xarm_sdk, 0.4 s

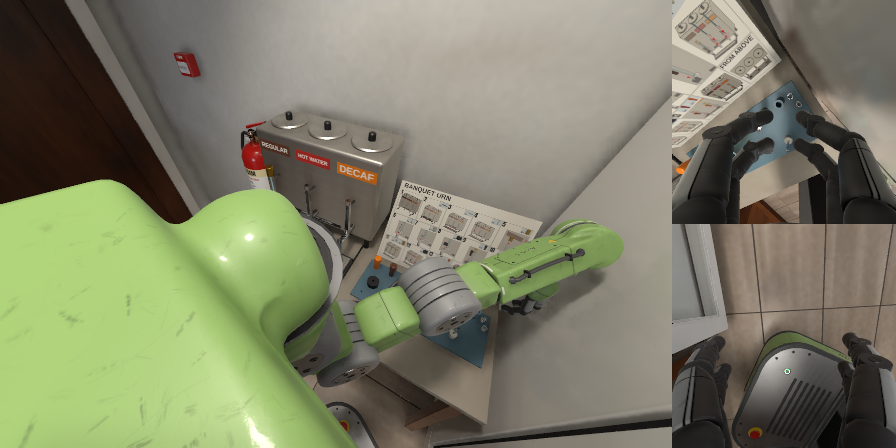R 224 -235 436, -3 -15 -99, -89 -45 9, 126, tips 18 -74 147, 18 74 147, -18 74 147, -18 -74 147. L 614 90 929, 3 9 -100, -18 -98 -9, 24, tips 19 20 147, 18 -20 147, -18 -20 147, -18 20 147. Base. Head 58 46. Camera 75 68 1517, 37 59 -72, 85 -53 0
right.set_servo_cartesian([224.1, -234.6, 435.5, 174.6, -6.8, -62.5])
right.set_gripper_position(850)
right.move_thumb(18.4, -73.9, 146.6)
right.move_index(18.4, 73.8, 146.7)
right.move_middle(-18.4, 73.8, 146.7)
right.move_ring(-18.4, -73.7, 146.7)
left.set_servo_cartesian([614.0, 90.4, 928.8, -174.8, -0.9, -10.4])
left.set_gripper_position(159)
left.move_thumb(18.6, 19.8, 146.9)
left.move_index(18.4, -19.9, 146.6)
left.move_middle(-18.4, -19.8, 146.7)
left.move_ring(-18.4, 19.8, 146.8)
base.move(0.0, 0.0, 0.0)
head.move(58.3, 45.7)

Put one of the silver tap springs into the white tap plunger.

right.set_servo_cartesian([224.3, -234.5, 435.5, 174.6, -6.8, -62.5])
right.move_thumb(18.4, -73.8, 146.7)
right.move_index(18.4, 73.6, 146.7)
right.move_middle(-18.4, 73.6, 146.7)
right.move_ring(-18.4, -73.6, 146.7)
left.set_servo_cartesian([581.2, 69.9, 886.3, -179.9, 2.5, 6.2])
left.move_index(18.4, -20.0, 147.1)
left.move_middle(-18.4, -20.4, 146.6)
left.move_ring(-18.4, 19.8, 146.7)
base.move(-0.1, 0.2, 0.0)
